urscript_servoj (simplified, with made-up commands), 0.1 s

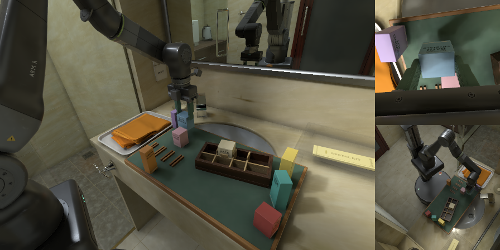R joints -17 44 78 0 58 6, 597 98 121, 0 0 -100, 20 -98 0, 52. Torso joints 457. Camera 252 -449 463, 46 72 -52, 80 -59 -10
servoj([-0.2986, 0.7708, 1.3672, -0.0002, 1.0057, 0.0966])
rq_move(134)
set_torso([0.457])

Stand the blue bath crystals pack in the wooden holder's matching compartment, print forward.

servoj([-0.2207, 0.7207, 1.3296, -0.0013, 1.0949, -0.0158])
rq_move(140)
